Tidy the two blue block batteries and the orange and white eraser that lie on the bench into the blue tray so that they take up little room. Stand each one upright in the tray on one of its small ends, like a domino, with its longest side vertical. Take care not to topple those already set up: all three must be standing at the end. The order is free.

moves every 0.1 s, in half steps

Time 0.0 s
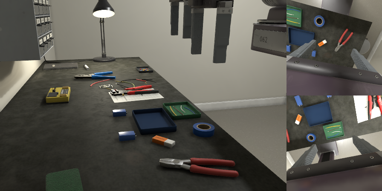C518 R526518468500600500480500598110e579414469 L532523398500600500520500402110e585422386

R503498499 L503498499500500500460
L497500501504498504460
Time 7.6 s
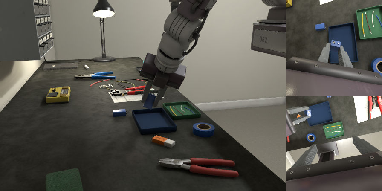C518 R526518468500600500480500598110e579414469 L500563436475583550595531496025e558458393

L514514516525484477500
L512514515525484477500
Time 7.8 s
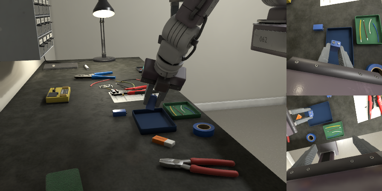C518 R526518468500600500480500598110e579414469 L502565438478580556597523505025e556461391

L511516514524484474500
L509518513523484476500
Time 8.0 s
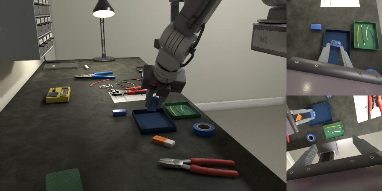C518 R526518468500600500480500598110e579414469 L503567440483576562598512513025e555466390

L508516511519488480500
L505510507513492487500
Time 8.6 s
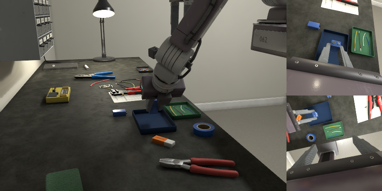C518 R526518468500600500480500598110e580414469 L504570442486571569598500520025e554472388

L502516505
L502532510
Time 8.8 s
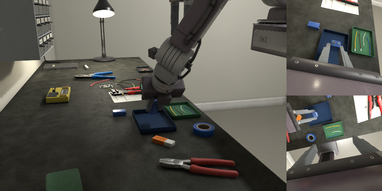C518 R526518468500600500480500598110e579414469 L504570442486571569598500520025e553473389

L499534511
L498526508
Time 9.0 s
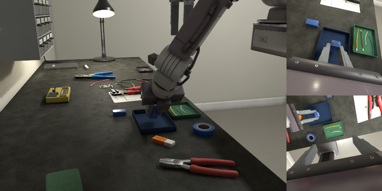C518 R526518468500600500480500598110e579414469 L504574443486571569598500520025e553477389

L502518505
L503510504
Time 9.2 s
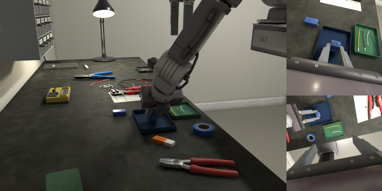C518 R526518468500600500480500598110e579414469 L503577444486571569598500520025e553480390

hold
hold
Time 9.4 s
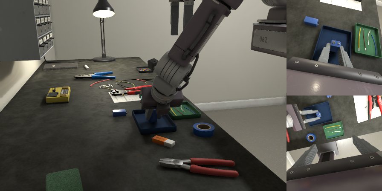C518 R526518468500600500480500598110e580414469 L503578444486571569598500520025e553480390

hold
L501500498500500500529
hold
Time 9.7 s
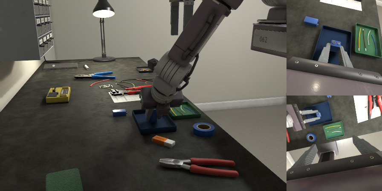C518 R526518468500600500480500598110e579414469 L503578444486571569598500520025e553480390

L504500497
hold
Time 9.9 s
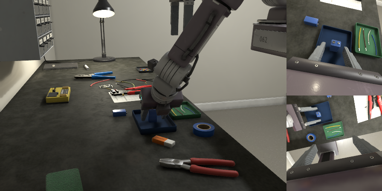C518 R526518468500600500480500598110e579414469 L503578444486571569598500520054e553481390

hold
hold
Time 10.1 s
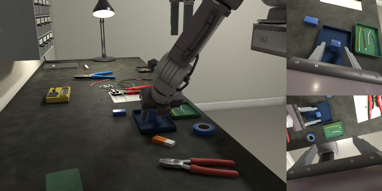C518 R526518468500600500480500598110e579414469 L503578444486571569598500520054e553480390

R493500496502498510460 L505480482
R479504496502498519460 L511460461
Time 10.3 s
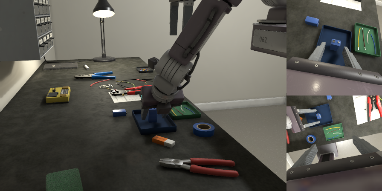C518 R524518468496600500479499598110e580414469 L504576442486571569598500520054e553479389

R465518494503496526460 L518444437
R450536493503496533500 L526440421
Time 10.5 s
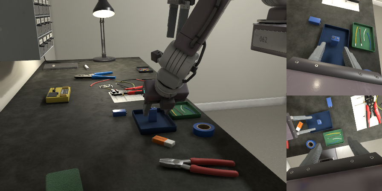C518 R520521467486599501478496597070e581414468 L506569434485571569598501520054e553472385

R436556490501496534473 L530444410
R429570489498494530500 L534452403
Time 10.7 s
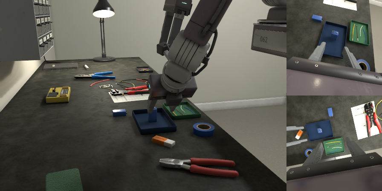C518 R513528466474597501477493597066e577416468 L509564425485571569598501521054e554464379

R428580491497496528500 L536458402
R430584492496498525500 L537460400
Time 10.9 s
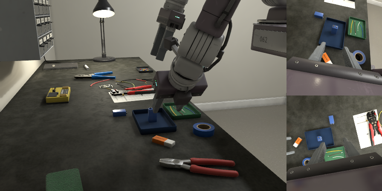C518 R505537465466594500477492597054e568420468 L512560414485571569598501521054e556459372

R435586492495498524500 L539462401
R437586491492498525500 L539464401
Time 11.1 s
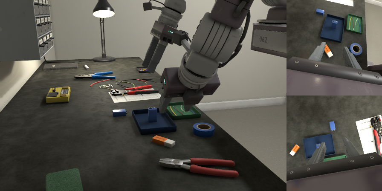C518 R498546464458591497477492597054e559426467 L516556403485571569598501521054e559454365

R437586491488500528500 L539464401
R437584493487502529500 L538464398
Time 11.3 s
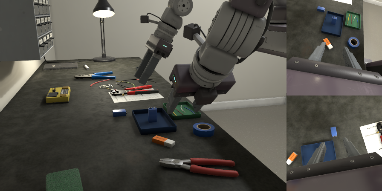C518 R491556463450586493477494597054e550435468 L520552393485571569598501521054e562451358

R440578494486502533500 L538468398
R447568493485502535500 L538470398
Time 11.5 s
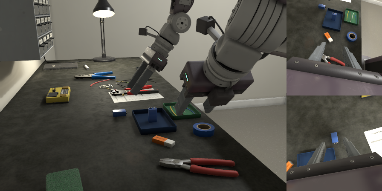C518 R484564463440579489478497598054e543445469 L523549382485571569598501521054e566448352

R462548494486502529500 L538472398
R479526498490502520500 L539474401
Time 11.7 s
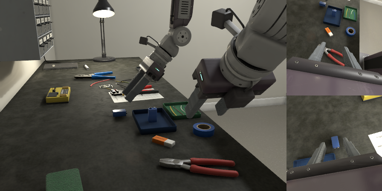C518 R480568462433573486480500598054e539455471 L527546371485571569598501520054e570447346

R491510500 L532482420
R500502500498500504500 L524490443
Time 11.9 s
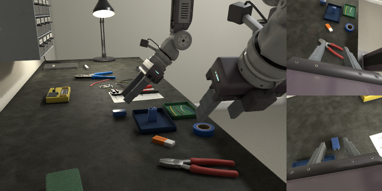C518 R480569462431571486480500598054e537458472 L530544363485571569598500520054e573447341

R502500501499500502500 L513496471
hold
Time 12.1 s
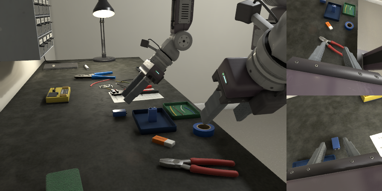C518 R480569462431571486480500598054e537458472 L531544360486571569598500520054e574447339

hold
hold
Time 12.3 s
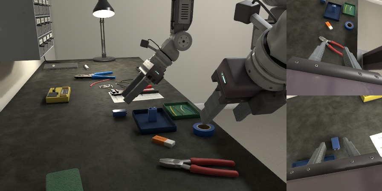C518 R480569462431571486480500598054e537458472 L531544361486571569598500520054e574447339

hold
hold
R504496502
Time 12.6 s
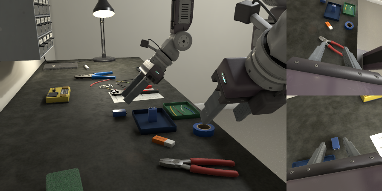C518 R480569462431571486480500598054e537458472 L531544361486571569598500520054e574447339

R504496502 L501498503
hold
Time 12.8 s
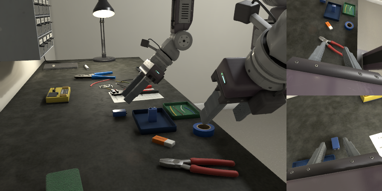C518 R480569462431571486480500598054e537458472 L531544361486571569598500520054e574447339

hold
hold
R494518499
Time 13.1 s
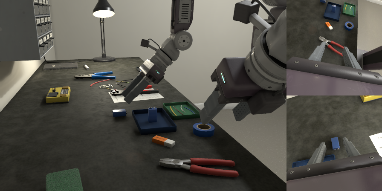C518 R480569462431571486480500598054e537458472 L531544361486571569598500520054e574447339

R486536497
R482542495
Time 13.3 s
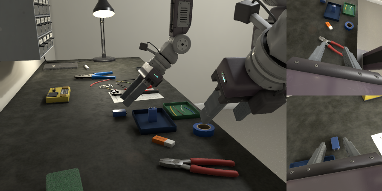C518 R478573462431571486480500598054e536462472 L531544361486571569598500520054e574447339

R484536496
R487528498
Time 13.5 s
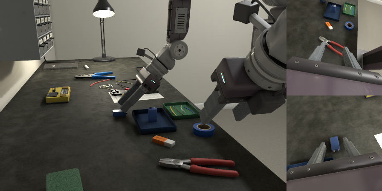C518 R476577461431571486480500598054e535466471 L531544361486571569598500520054e574447339

R492520498
R496510498
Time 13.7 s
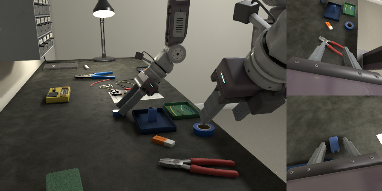C518 R475580461431571486480500598054e534469471 L531544361486571569598500520054e574447339

R500504500
hold
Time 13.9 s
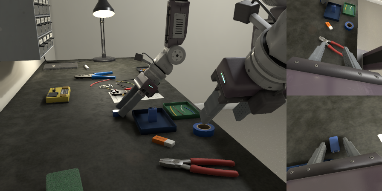C518 R475581461431571486480500598054e534470471 L531544361486571569598500520054e574447339

hold
R502498501500500500460
R502498501500500500460
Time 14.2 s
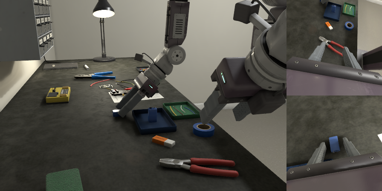C518 R475581461431571486480500598054e534470471 L531544361486571569598500520054e574447339

R502498501500500500460
R502498501500500500460
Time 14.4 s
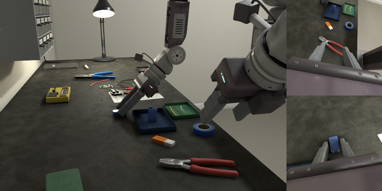C518 R475581461431571486480500598026e534470471 L531544361486571569598500520054e574447339

R502498501500500500474
hold
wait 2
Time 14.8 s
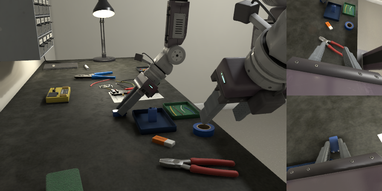C518 R475581461431571486480500598025e534470471 L531544361486571569598500520054e574447339

R503476499503498499500
R504452497505494498500
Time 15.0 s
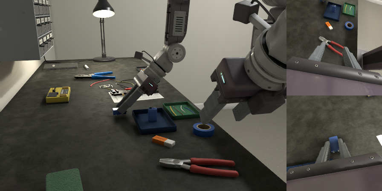C518 R475577461432572486479499598025e535468471 L531544361486571569598500520054e574447339

R505446494512486490500
R509452491519480485500
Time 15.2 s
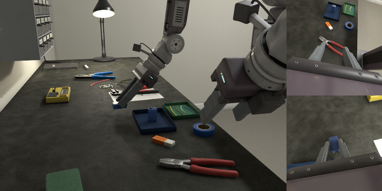C518 R475572460435575486473495596025e536461470 L531544361486571569598500520054e574447339

R512460490522478484500
R514466489522476484500
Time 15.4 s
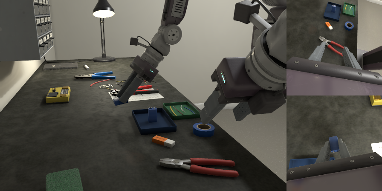C518 R477568459441580487464489593025e538455469 L531544361486571569598500520054e574447339

R516468486522476484500
R517472484523476485500
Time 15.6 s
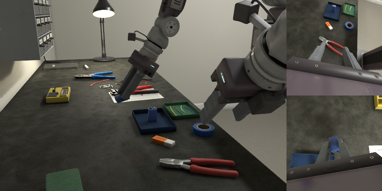C518 R478565457447584489455484588025e540450467 L531544361486571569598500520054e574447339

R520474483523476485500
R520476483523474485500
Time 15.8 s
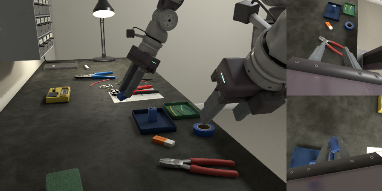C518 R480562456453588491446479582025e542447465 L531544361486571569598500520054e574447339

R521478481522474484500
R522482480521476486500
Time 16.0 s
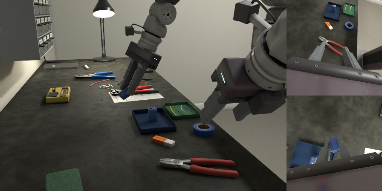C518 R482560453459591495437476574025e544445462 L531544361486571569598500520054e574447339

R522486480522476487500
R523486480522476487500
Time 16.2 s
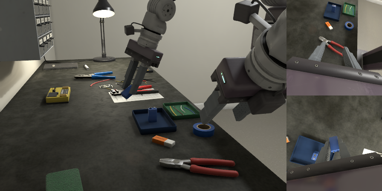C518 R484559451464593499430473566025e545443459 L531544361486571569598500520054e574447339

R523486480522476487500
R523490480523476485500
